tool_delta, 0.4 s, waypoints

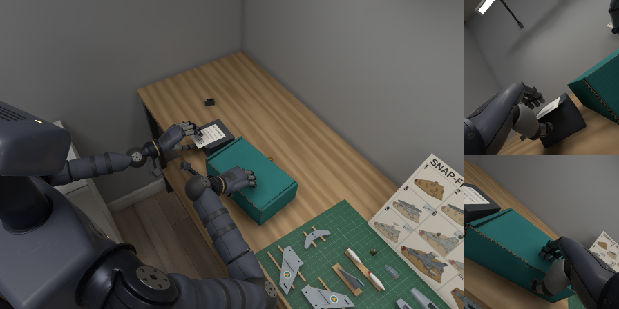R 13 924 641, 22 96 19, 73 -29 62, 50, tips 15 14 124, 21 79 125, 4 80 124, -13 80 121, -28 82 109. L -142 936 859, 70 57 43, -49 82 -30, 44, tips 15 -17 125, 21 -76 126, 4 -76 125, -12 -77 122, -27 -79 109. Base. Camera 1837, -1 76 64, 100 1 0

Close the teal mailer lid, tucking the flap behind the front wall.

R499498504501500500501t500496500i500503501m500500502r500503500l500503500 L500501503500500500498t500497500i500503500m500503500r500503500l500502500 B500500500
